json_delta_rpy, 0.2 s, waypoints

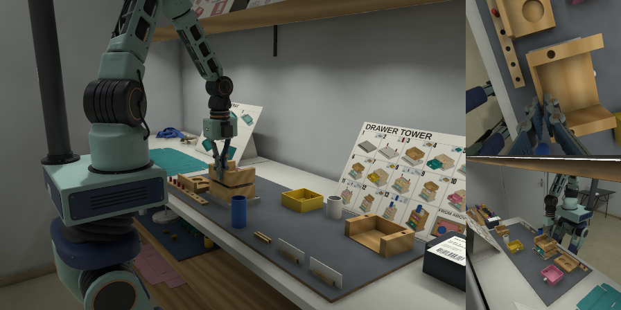R 392 144 115, 1 0 -100, 100 0 1, 4. Base. Camera -213 -849 466, 53 81 -24, 83 -55 -1

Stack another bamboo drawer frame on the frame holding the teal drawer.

{"arm": {"position": {"x": 0.0, "y": 0.0, "z": -6.0}, "rotation": {"roll": -0.1, "pitch": 0.0, "yaw": -0.7}, "grip": 0.00}, "base": {"forward": -0.2, "left": 0.2, "turn_left": 0.0}}
